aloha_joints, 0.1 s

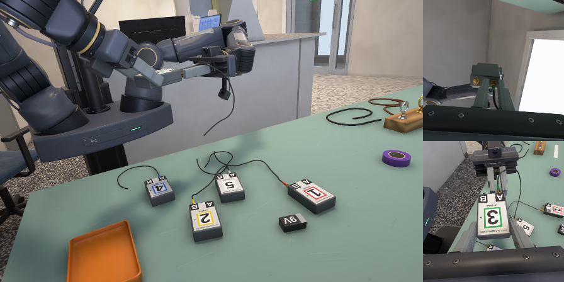R joints -6 38 8 79 26 70 81, 505 3 277, -16 74 -66, 98 21 0, 54. L joints 60 63 72 103 18 41 -104, 501 93 272, 21 -98 -1, 98 21 0, 14. Torso joints 502. Camera 1022 -207 362, -76 52 -40, 59 80 -9
[1.052, 1.101, 1.262, 1.793, 0.315, 0.707, -1.821, 0.13, -0.100, 0.658, 0.135, 1.374, 0.459, 1.215, 1.415, 0.49, 0.502]

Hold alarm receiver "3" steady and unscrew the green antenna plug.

[1.050, 1.099, 1.260, 1.794, 0.317, 0.705, -1.817, 0.00, -0.100, 0.658, 0.135, 1.374, 0.459, 1.216, 1.415, 0.40, 0.502]
